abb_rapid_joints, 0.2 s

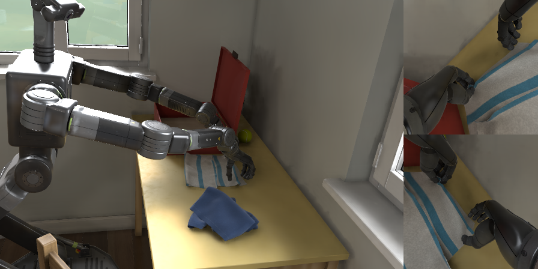R joints 82 14 -93 47 72 -42 21, 698 -83 30, 0 -1 -100, 94 34 0, 48, tips 15 15 124, 21 78 125, 4 78 125, -13 79 122, -28 80 109. L joints 77 10 -84 43 55 -46 34, 710 82 15, 2 -1 -100, -99 15 -2, 0, tips 17 -51 119, 24 -60 126, 5 -55 124, -13 -52 122, -28 -54 109. Torso joints 247. Base. Camera 225 -1331 818, 22 88 -43, 97 -21 8
T_ROB_R: MoveAbsJ [82.3,13.8,-93.2,47.3,72.1,-42.1,21.0], vmax, fine, tool0;
T_ROB_R: g_MoveTo 48.4;
T_ROB_R: Set_thumb [14.8,15.0,124.2];
T_ROB_R: Set_index [21.4,78.4,125.2];
T_ROB_R: Set_middle [4.1,78.4,125.0];
T_ROB_R: Set_ring [-12.7,78.6,121.5];
T_ROB_R: Set_little [-28.0,80.2,109.4];
T_ROB_L: MoveAbsJ [77.2,10.1,-83.8,43.0,55.4,-45.9,34.5], vmax, fine, tool0;
T_ROB_L: g_MoveTo 0.0;
T_ROB_L: Set_thumb [17.2,-51.1,119.1];
T_ROB_L: Set_index [24.0,-60.1,125.8];
T_ROB_L: Set_middle [4.5,-55.0,124.4];
T_ROB_L: Set_ring [-12.6,-51.9,122.0];
T_ROB_L: Set_little [-28.0,-54.3,109.5];
Set_torso [247.3];
Set_base [0.0,0.0,0.0];

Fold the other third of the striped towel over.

T_ROB_R: MoveAbsJ [82.5,15.2,-93.9,50.7,70.0,-42.5,24.7], vmax, fine, tool0;
T_ROB_R: g_MoveTo 48.7;
T_ROB_R: Set_thumb [15.3,14.5,124.3];
T_ROB_R: Set_middle [4.1,78.9,124.9];
T_ROB_R: Set_ring [-12.7,79.4,121.6];
T_ROB_R: Set_little [-27.9,80.4,109.3];
T_ROB_L: MoveAbsJ [77.0,9.7,-83.9,42.3,55.7,-45.9,34.0], vmax, fine, tool0;
T_ROB_L: Set_thumb [20.4,-76.7,102.8];
T_ROB_L: Set_index [19.2,-34.9,114.6];
T_ROB_L: Set_middle [4.9,-44.9,119.3];
T_ROB_L: Set_ring [-12.6,-51.8,122.0];
T_ROB_L: Set_little [-28.0,-54.2,109.5];
